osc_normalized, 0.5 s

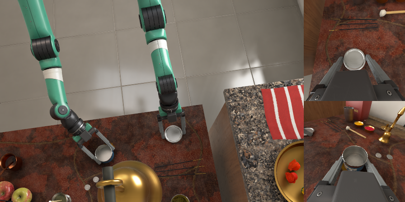R 605 -138 757, 72 42 -55, 51 -86 0, 64. L 604 146 756, 52 -5 -86, -9 -100 0, 73. Base. Camera 870 26 1954, -33 6 -94, 29 96 -4

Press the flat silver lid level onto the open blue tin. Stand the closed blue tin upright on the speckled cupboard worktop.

[0.000, 0.000, 0.000, 0.000, 0.000, 0.000, -0.36, 0.000, 0.000, 0.000, 0.000, 0.000, 0.000, -0.59, 0.000, 0.000, 0.000]
